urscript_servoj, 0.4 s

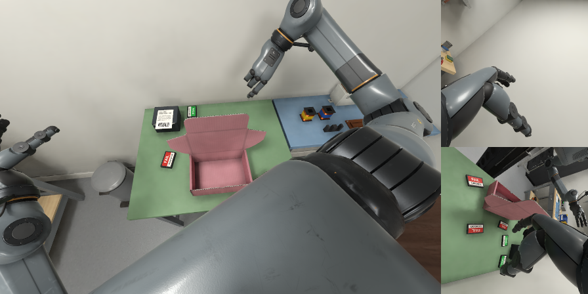R joints -5 68 19 97 -79 96 54, 447 -401 306, 53 0 -85, -45 85 -28, 54, tips 17 -1 123, 28 94 125, 6 44 75, -13 40 67. L joints -19 13 6 131 -122 12 -137, 511 195 421, 71 -69 10, -66 -71 -25, 96, tips 17 13 122, 29 -106 123, 6 -107 125, -18 -107 121. Torso joints 802. Base. Head -33 60. Camera 106 -37 689, 42 -28 -87, -55 -84 0
servoj([-0.0860, 1.1921, 0.3338, 1.6951, -1.3814, 1.6692, 0.9350]) # right
rq_move(112) # right
set_thumb([0.017, -0.001, 0.123]) # right
set_index([0.028, 0.094, 0.125]) # right
set_middle([0.006, 0.044, 0.075]) # right
set_ring([-0.013, 0.040, 0.067]) # right
servoj([-0.3328, 0.2288, 0.1059, 2.2787, -2.1312, 0.2167, -2.3920]) # left
rq_move(0) # left
set_thumb([0.017, 0.013, 0.122]) # left
set_index([0.029, -0.106, 0.123]) # left
set_middle([0.006, -0.107, 0.125]) # left
set_ring([-0.018, -0.107, 0.121]) # left
set_torso([0.802])
set_base([0.000, 0.000, 0.0000])
set_head([-0.5822, 1.0462])

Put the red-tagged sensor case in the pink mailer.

servoj([-0.0226, 1.1591, 0.2699, 1.5755, -1.2842, 1.6864, 1.0732]) # right
rq_move(111) # right
set_thumb([0.017, -0.002, 0.124]) # right
set_middle([0.006, 0.043, 0.075]) # right
servoj([-0.3326, 0.2308, 0.1059, 2.2778, -2.1296, 0.2154, -2.3918]) # left
